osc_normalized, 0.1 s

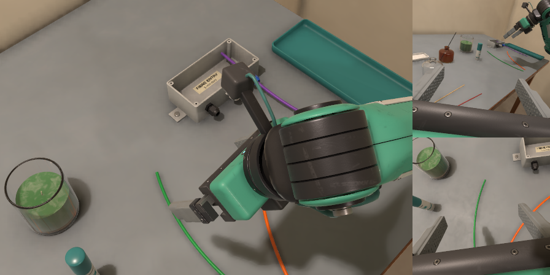R 391 -474 151, 55 -26 -80, -48 -88 -4, 110. L 482 72 164, 14 -99 -8, -99 -15 3, 110. Camera 316 -189 660, 16 -55 -82, -97 -22 -4

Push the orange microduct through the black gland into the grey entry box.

[-0.025, -0.063, -0.086, -0.018, 0.015, -0.164, -1.00, 0.000, 0.000, 0.000, 0.000, 0.000, 0.000, -1.00]
